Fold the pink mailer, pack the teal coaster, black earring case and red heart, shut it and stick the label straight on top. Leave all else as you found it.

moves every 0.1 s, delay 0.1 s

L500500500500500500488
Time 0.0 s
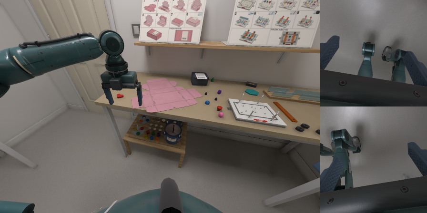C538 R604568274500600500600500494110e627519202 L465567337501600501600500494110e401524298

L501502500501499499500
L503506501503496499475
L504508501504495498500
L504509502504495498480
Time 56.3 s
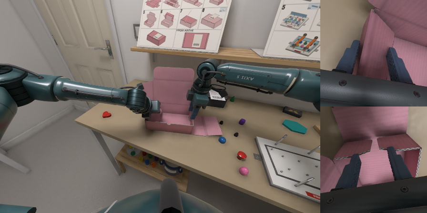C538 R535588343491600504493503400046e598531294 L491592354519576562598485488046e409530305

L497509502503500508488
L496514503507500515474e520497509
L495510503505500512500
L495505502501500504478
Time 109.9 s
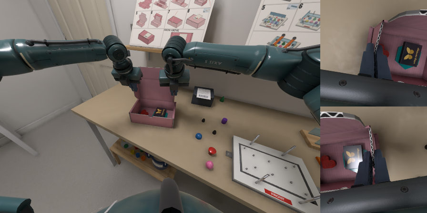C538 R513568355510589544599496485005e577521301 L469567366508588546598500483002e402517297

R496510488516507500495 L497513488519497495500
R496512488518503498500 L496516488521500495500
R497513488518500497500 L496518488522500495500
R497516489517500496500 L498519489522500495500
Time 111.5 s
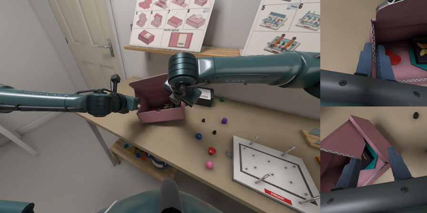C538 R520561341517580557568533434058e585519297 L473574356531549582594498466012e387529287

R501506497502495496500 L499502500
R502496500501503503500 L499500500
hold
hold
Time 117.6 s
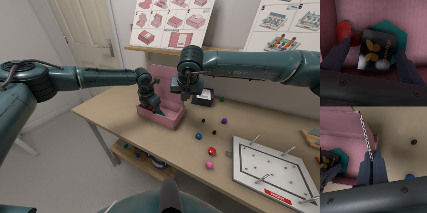C538 R525569348511587549598498481002e589521296 L490598360515596522571504430076e419531309

L500511500
hold
L499506500
hold
hold
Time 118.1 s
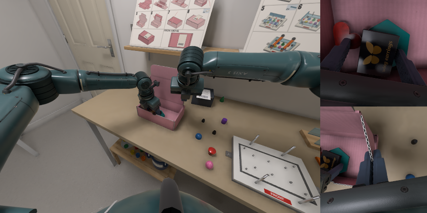C538 R525570348511587549598498481002e590521296 L491600360516596521571504430076e419532309

L503506500
L508506501
R500499500 L510506501
L510506501
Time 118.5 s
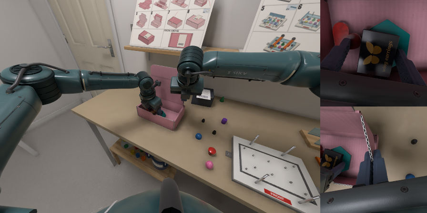C538 R525570348511587549598498481002e589521296 L493600361516596522571504430076e421532310

L510506500
L509505500
L506505500
L503505500500500501500
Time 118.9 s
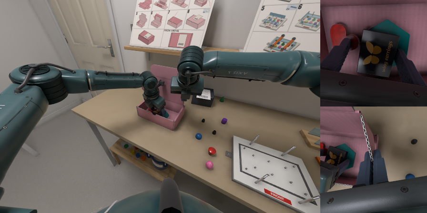C538 R525570348511587549598498481002e590521296 L497600361516596521571504430076e425532311

hold
hold
R500499500499500499538
hold
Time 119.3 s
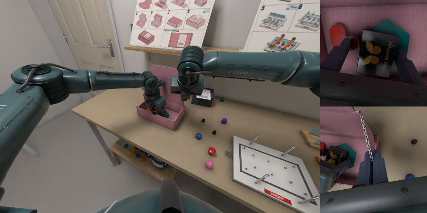C538 R525570348511587548598498481002e590521296 L497600361516596521571504430076e425533311

R500500500
hold
hold
hold
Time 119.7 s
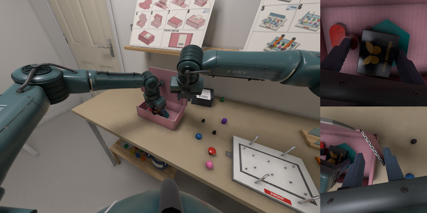C538 R525569348512587548598497481041e589521296 L497600361516596521571504430076e425533311

hold
hold
L498497499
L495482498
L490464498501500500495e489481494
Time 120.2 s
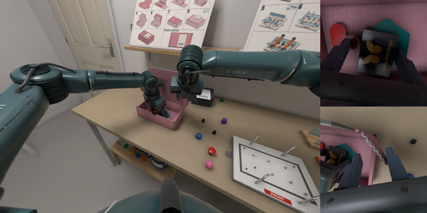C538 R525569348512587548598497481040e589521296 L496599361515597521571504430076e425532310

L484454497502501500500e483475490
L476454499504503500488e476477487
L467460502507505500500e467483483
L461468508509507500493e464491482
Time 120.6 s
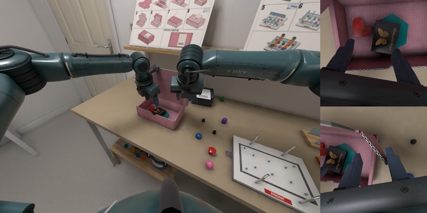C538 R525569348512587548598497481041e589520296 L486578360516595527568509427064e413521304

L459474516510509499500e466497482
L462479527511509499495
L469486538511508500500
L480493535508506500500
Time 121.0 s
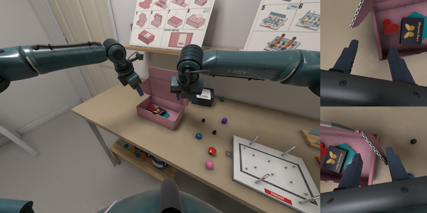C538 R525569348512587548598497481041e589521296 L471568369521590538559519422051e403521299

L491498518
hold
hold
hold
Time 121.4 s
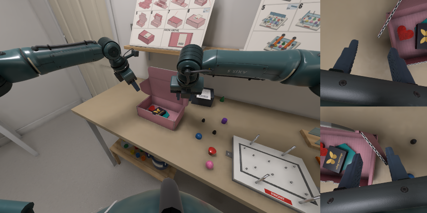C538 R525569348512587548598497481040e589520296 L467567376523588542556523421051e402523299

hold
hold
L501500500
hold
L501500500
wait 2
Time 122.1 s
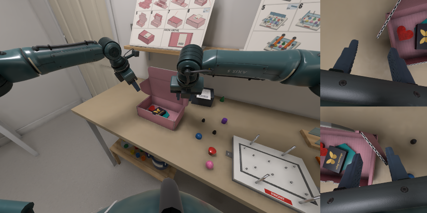C538 R525569348512587548598497481041e589520296 L468567376522588542556523421051e403523299

R504500494501497487500 L507505502506500497490
R507499489501495476492 L514508504511499493480
R501499492502499484500 L517505503508496492500
R496500498503506498483 L518500500501492493478
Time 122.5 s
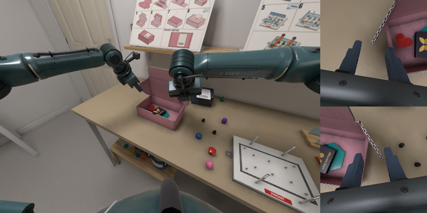C538 R527569345528582550596477485033e585518297 L472569377527582550559527424037e401525299

R491501501505514507500 L517499494496486491500e507494503
R486501503507519512484 L512501489493480488485
R484501504508520513500 L510501487492479486500
R487501505507518511489 L509502487493480487489
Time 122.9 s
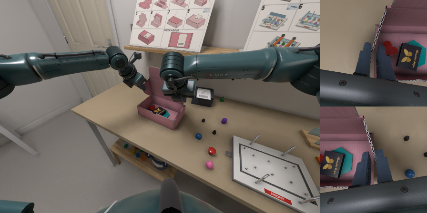C538 R522569346529581550592490462007e579518299 L478570374528581551578512439007e403524300

R491501504505510506500 L505503491497483491500
R494502502504501501500 L499504494502487494500
R495504501504496498500 L495506495506491496500
R495506501505494497500 L492507494508493496500
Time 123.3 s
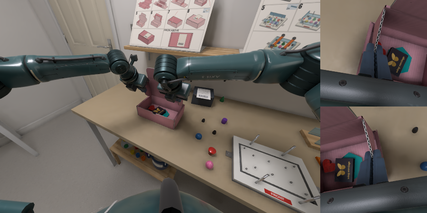C538 R519570347530579553587500451002e575519301 L479570370526578556591499459002e402524299

R495507501506493497500 L491509492510494496500
R496508501506492496500 L491511491512494496500
R496509502506492496500 L492512491513493496500
R496509503507492496500 L492513491512493496500e489514494
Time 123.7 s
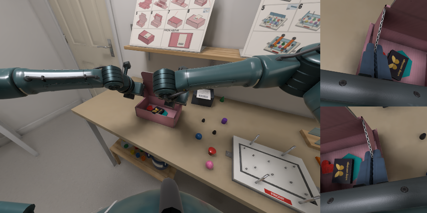C538 R517573348527571565592501461002e575520301 L475573367525566571595498468002e395528295

R496509503507492496500 L493513492511493496500e492514496
R497508502505493497510e499499500 L494512492510494497500
R499506501502496498500 L495508495506499501500
R501502500500499499518 L496505499502504504500
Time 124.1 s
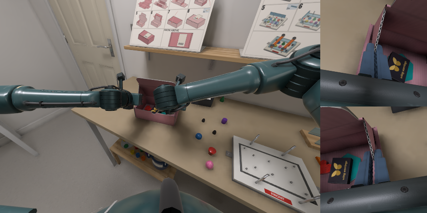C538 R516577349523563574595500470010e575521301 L473577363522550584597497476002e391534293

R502501499 L496503501500507505500
R503501499499500500507 L496503501500507506500
R503500499 L497503501
R501502498 L498503501499502502500
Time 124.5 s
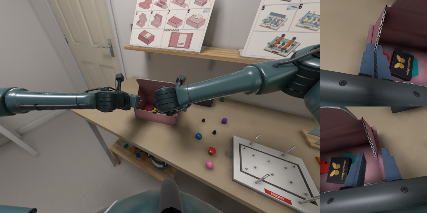C538 R517577348523563574596500471028e576520301 L471577364527550583594503467002e388535290

R498509487496500501500
R495517478492500503500
R496512484494500502500
hold
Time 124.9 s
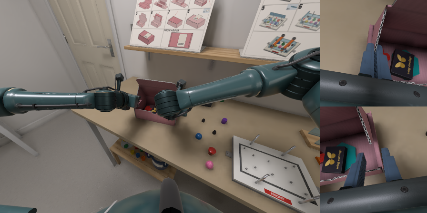C538 R515582342521569570596500471028e576522301 L471577364527550582594504466002e388535290

R500501499499500500500
hold
R502500499 L500503500499500501511
R513497495
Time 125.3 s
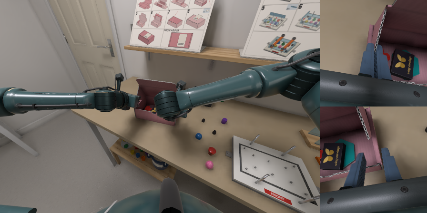C538 R515582342521569569596500471028e576522302 L471577364527550582594504467002e388535290

R525492490500502501504
R529483490500509507500
R527475494500517513510 L499500501
R519468501500524518500 L499501504
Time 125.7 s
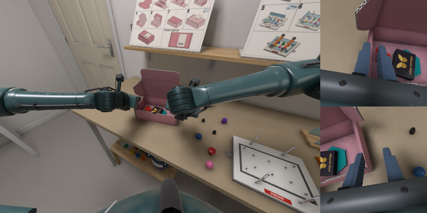C538 R527575338523572566590509458039e588520297 L471578364527551582594504466013e388535290

R511462508500529521506 L500501507501501501487
R507457516500531522500
R504456522500530522507
R495459525500530523500 L500500500
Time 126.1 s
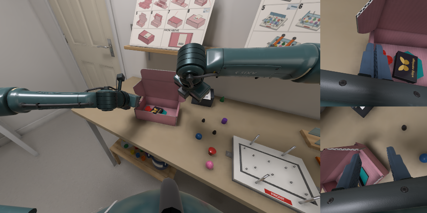C538 R530560343526579555562531428049e590517295 L471578366527550582594505466000e389535291

R484464525500531523505
R473475523501531522500
R467487521501530522506
R464497524501528521500
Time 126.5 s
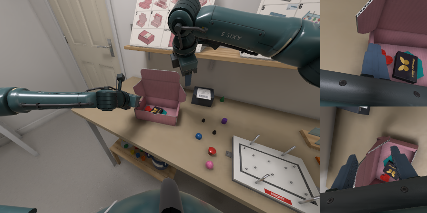C538 R522546353520588544510543410061e580514297 L471578366527550582594505466000e389535291

R465502527501525519500
R478502518501516511500
R493501507
hold
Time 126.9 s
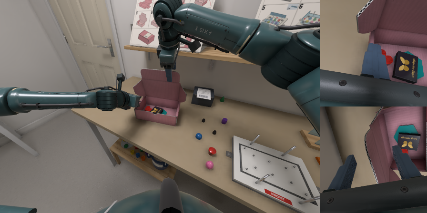C538 R510546362512591538473540413063e564516301 L471578366527550582594505466000e389535291

hold
R518498494499488494497 L495498497498500503514
R535497487498477488500 L491495493496501507522
R536499485498475486500 L491493494496503509500
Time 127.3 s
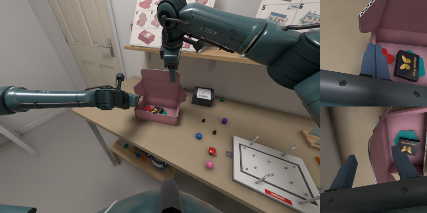C538 R515546360513591540486541410060e568515301 L470578365526553581594508465004e389534290

R525503486498476486500 L492495497496505508521
R520504487497477486500 L491496500495505507500
R519505487497477486500 L492495500496504507510
R515509488497475485497 L492495501496505508500
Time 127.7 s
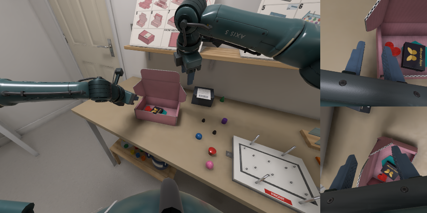C538 R528547353518588544533536413060e584515297 L466575364524561575589517458037e387528287

R511514489497474483500 L492496502495505509507
R509517488497473482500 L492496503495505509500e504485499
R508517488497472483500 L493496503495505509504
R505518490497472483500 L495496504496505508500
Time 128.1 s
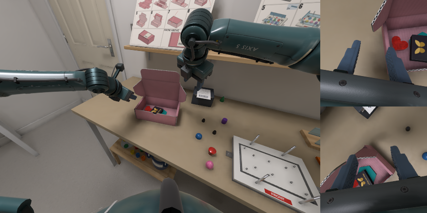C538 R531553349521585548568522430057e588516295 L462573364521569570583525451048e388524287

R501519492497473483500 L495497505496504507504
R499520493497473483500 L495497505497504506500
R498520494497473483496 L497497504497504506500
R496520499497473484500 L498498504497503505500
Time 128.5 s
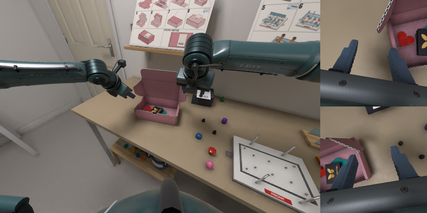C538 R532561345521581554593499465057e592518294 L460572366518574564577530444052e390520287

R494519504498474484500 L499499504498502503500
R493519505498475484500 L499499503499501502500
R492517506498477486491 L501499503499501502492
R492510514 L509499508499499500500
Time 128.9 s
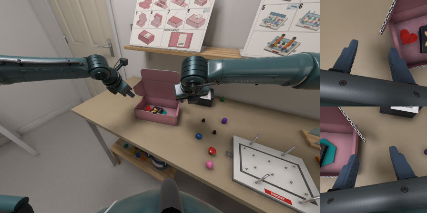C538 R529570346518578560597475503049e592520294 L460571368516577562574532441052e391519288

R491502521500499500488 L518499512499496497481
R490498521501505504500 L521499511499493495500
R488497516502508507484 L519497507499491493483
R486498509504513510500 L516498500497486489500e512496507
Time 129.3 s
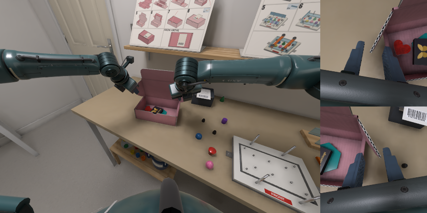C538 R525571354517578560597475504028e588521297 L467571372516577562579527446028e397518293

R485500503505518514485e487502506 L514501493496482486485
R485501500505519515500 L513502490496480485500
R487501501504516513489 L513502491497482486490
R492500501502509508500 L508502495498489491500
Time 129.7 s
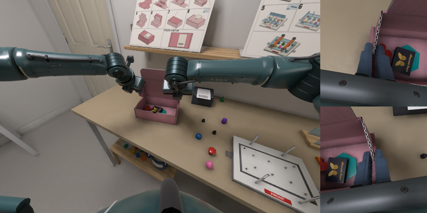C538 R518571356517578561597497476004e581523300 L474571369515577562596504471003e402517296

R497500500501503503500
hold
L502501498500501500500
R498501499501499498500 L502502497502498498500
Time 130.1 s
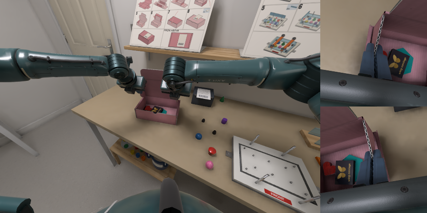C538 R518571356517577561596501472002e581524300 L474571369515577562597501475002e402518297

R497503497503499498500 L501505496505495497500
R496506495505499497500 L500507495509497496500
R496509494505499497500 L499509494512500497500
R497510493505499497500 L499511493513501497500
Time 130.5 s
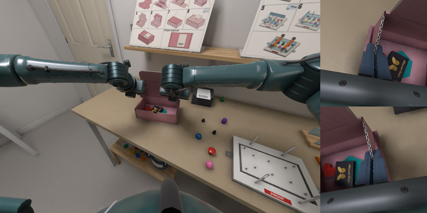C538 R517573354519571568596502472002e579524301 L474573367515567572598498481002e399521296

R497511494505498496500 L499511493512501497500
R497510494505498496500 L499512494511501498500
R498509495505499497500 L500511495510502498500
R499507496 L499508497506504501500e496508498
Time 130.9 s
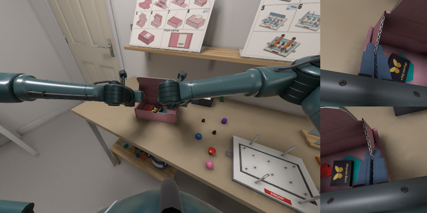C538 R516576352520564574596502472002e578525302 L473576365518553583598497480002e395527295

R501503498499499498500 L499505498502506504500e495499496
R503501498 L498503499500508506500e496495495
R504501499 L497503500500508506500
L498503499500505504500
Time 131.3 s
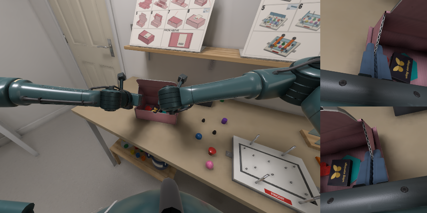C538 R517577351520562576596501474002e579526302 L472577365523550583596502472002e393528293

L499504499
hold
hold
R501500500499501499526
hold
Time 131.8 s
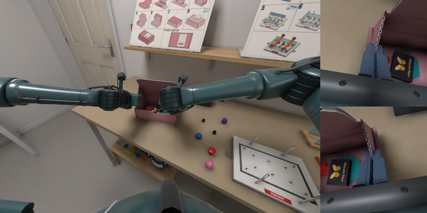C538 R517577351520562576597501474002e579526301 L472577365524550583595504470002e392527292

hold
hold
hold
hold
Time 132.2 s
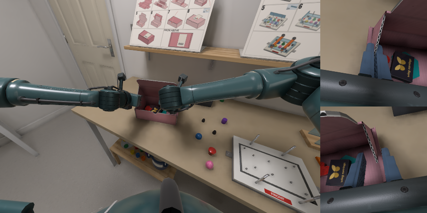C538 R517577351521563575596500473028e579525301 L472577365524550583595504470002e392527292

R498505493497500501500
R495514480493500502500
R502514474492500502500
R516504476
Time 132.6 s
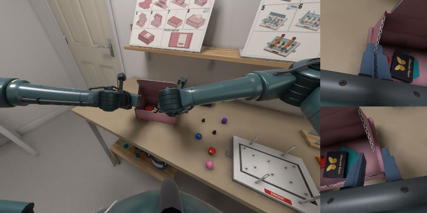C538 R517581344520569570596500473028e580527301 L472577365524550583595504470002e392527292

R527491483499504504504
R530479490499512510500
R524470498499521516510
R515465506499527520500
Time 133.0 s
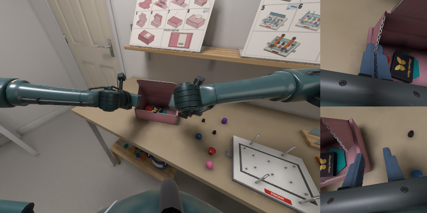C538 R528575339520572567592509462036e590525297 L472577365524550583595504470002e392528292

R508460514499530522506
R506456521499531522500
R499457525499530522507
R488461526500530522500e476482505
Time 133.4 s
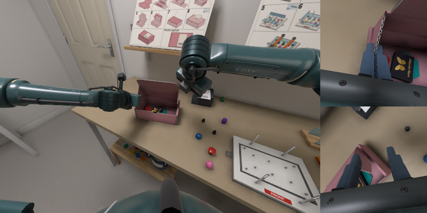C538 R531555348523582553553535423051e589520296 L472577365524550583595504470002e392528292

R477470523500530522506e468479506
R469481520500531523500e464487508
R465492521500530522505
R462499526500528521500
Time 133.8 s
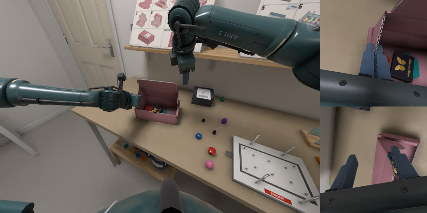C538 R520546356517589543506543410061e578515298 L472577365524550583595504470002e392527292

R470503522500521515500
R486503512500510507500
R497501504501502502500
hold
